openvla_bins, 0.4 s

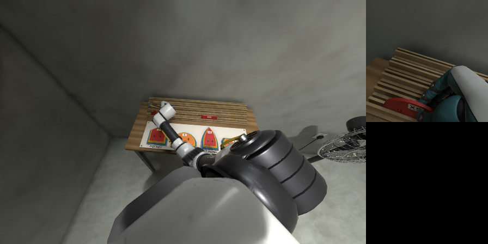R -161 -75 873, -41 40 82, 13 -86 49, 3, tips 15 35 124, 21 53 126, 4 53 126, -13 54 121, -28 53 109. Base. Head -37 55. Camera 727, 0 -57 -82

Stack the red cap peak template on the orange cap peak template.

131 115 104 124 116 107 1 133 162 109 126 112 118 129 118 123 129 124 127 128 127 128 128 128 128 128 128
